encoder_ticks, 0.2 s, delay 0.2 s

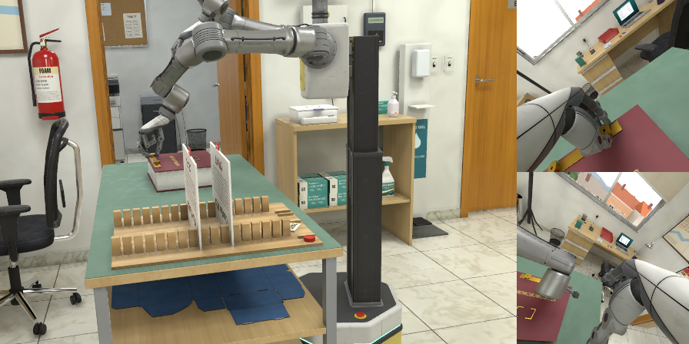R joints 102 32 -61 96 -110 99 -99, 557 77 1283, 0 0 -100, 100 0 0, 104, tips 9 -10 133, 25 112 135, 7 113 135, -11 113 131. L joints 85 48 -102 85 -125 56 -88, 705 209 947, -1 1 -100, -95 -31 0, 16, tips 16 -34 134, 26 -65 136, 6 -66 136, -11 -45 62. Torso joints 822. Base. Camera 212 2231 1333, 5 -97 -23, -100 -4 -3
3211,2410,1355,3135,793,3180,924,104,9,-10,133,25,112,135,7,113,135,-11,113,131,3020,2597,885,3016,628,2680,1050,16,16,-34,134,26,-65,136,6,-66,136,-11,-45,62,822,0,0,2048

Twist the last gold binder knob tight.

3208,2412,1354,3140,792,3179,927,104,9,-10,133,25,112,135,7,113,135,-11,113,131,3025,2654,827,3002,723,2393,686,2,16,-33,134,26,-64,136,6,-66,136,-11,-44,62,824,0,0,2048
